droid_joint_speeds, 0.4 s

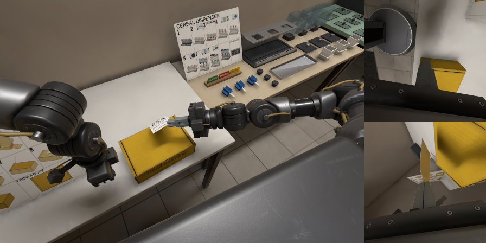R joints 45 61 -83 127 1 -7 -11, 447 -132 187, 45 85 -28, -48 -3 -87, 0. L joints 101 10 -112 130 -68 -4 118, 364 97 162, 0 0 -100, 100 2 0, 0. Torso joints 771. Base. Camera 117 -29 677, 53 -23 -81, -40 -92 0

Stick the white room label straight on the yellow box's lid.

[0.05, -0.10, -0.08, 0.01, -0.04, -0.02, -0.01, 1.00, 0.00, 0.00, 0.00, 0.00, 0.00, 0.00, 0.00, 1.00, 0.000, 0.000, 0.000, 0.000]
